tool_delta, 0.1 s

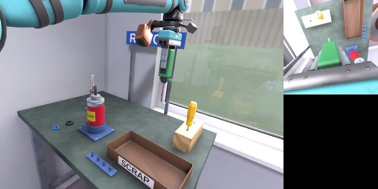R 104 63 576, 0 100 0, -58 0 -81, 42. Camera 1168, 3 32 95, 100 -9 0

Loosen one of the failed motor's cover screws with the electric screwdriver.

R442551486500499500490
